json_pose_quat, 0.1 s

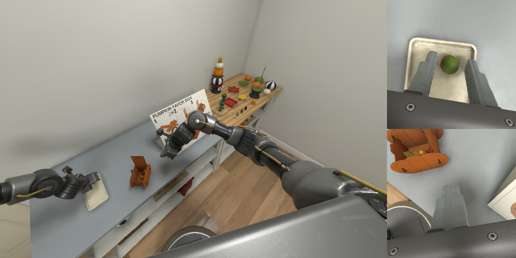R 518 54 143, 13 57 -81, 97 -24 0, 0. L 520 446 28, 50 21 -84, 39 -92 0, 37. Base. Camera 129 -18 718, 67 -16 -73, -23 -97 0
{"right": {"position": [0.518, 0.054, 0.143], "rotation": [0.192, -0.748, -0.587, -0.241], "gripper": 0.000}, "left": {"position": [0.520, 0.446, 0.028], "rotation": [0.057, -0.941, -0.188, -0.277], "gripper": 0.037}, "base": [0.000, 0.000, 0.000]}

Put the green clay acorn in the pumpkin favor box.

{"right": {"position": [0.517, 0.054, 0.143]}, "left": {"position": [0.519, 0.446, 0.028], "rotation": [0.055, -0.941, -0.188, -0.276]}}
